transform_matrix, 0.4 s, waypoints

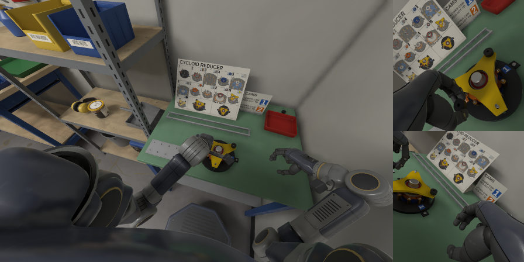R 389 -241 127, 4 26 -97, 86 48 16, 36, tips 15 21 124, 23 73 125, 6 72 125, -10 40 66, -22 39 59. L 379 53 104, 0 1 -100, -100 7 0, 16, tips 15 -30 124, 23 -59 125, 6 -62 125, -10 -43 56, -22 -42 51. Base. Head 16 54. Camera 103 20 643, 56 16 -81, 28 -96 0
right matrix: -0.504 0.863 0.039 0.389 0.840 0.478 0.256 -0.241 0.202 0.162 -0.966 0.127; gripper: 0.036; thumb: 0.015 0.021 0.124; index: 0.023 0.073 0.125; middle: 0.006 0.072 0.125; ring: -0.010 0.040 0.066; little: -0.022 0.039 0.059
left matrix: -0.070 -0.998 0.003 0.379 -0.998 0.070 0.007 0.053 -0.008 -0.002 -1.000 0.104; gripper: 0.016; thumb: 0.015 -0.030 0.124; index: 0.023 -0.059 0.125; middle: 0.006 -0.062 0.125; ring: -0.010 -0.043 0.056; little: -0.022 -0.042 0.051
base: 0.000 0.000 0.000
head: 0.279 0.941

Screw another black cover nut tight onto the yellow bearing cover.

right matrix: -0.503 0.863 0.039 0.389 0.840 0.478 0.256 -0.241 0.202 0.162 -0.966 0.127; thumb: 0.014 0.021 0.124; middle: 0.006 0.073 0.125; ring: -0.010 0.040 0.065; little: -0.021 0.039 0.059
left matrix: -0.071 -0.997 -0.002 0.349 -0.997 0.071 0.005 -0.001 -0.005 0.002 -1.000 0.094; gripper: 0.001; thumb: 0.017 -0.056 0.114; index: 0.021 -0.047 0.120; middle: 0.005 -0.048 0.118; ring: -0.011 -0.042 0.056; little: -0.021 -0.042 0.051
